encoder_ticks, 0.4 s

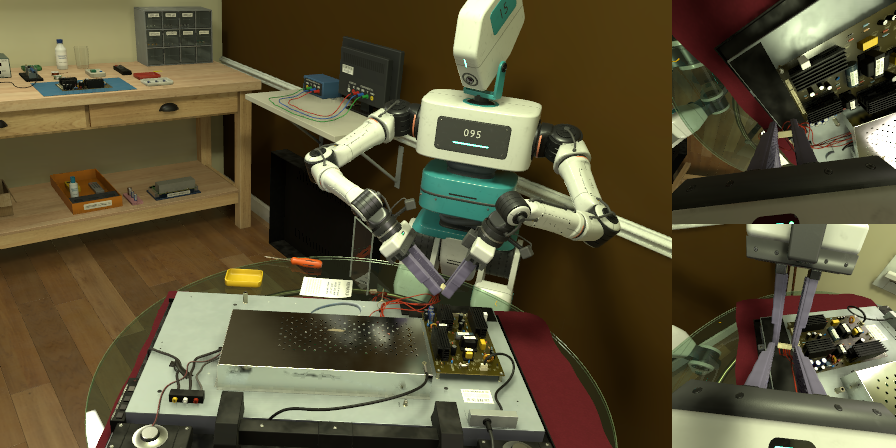R joints 68 30 -73 79 -72 59 -55, 526 20 135, -2 75 -66, 100 3 0, 35. L joints 63 25 -54 84 78 -89 -40, 526 52 132, 1 -42 -91, 100 2 0, 25. Torso joints 296. Base. Camera 1865 216 888, -86 -30 -42, -36 93 6
2825,2385,1217,2952,1232,2725,1421,35,2766,2332,1428,3002,2939,1030,1597,25,296,0,0,2048

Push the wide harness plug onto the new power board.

2825,2385,1217,2951,1232,2725,1421,0,2766,2332,1429,3002,2939,1030,1597,35,296,0,0,2048
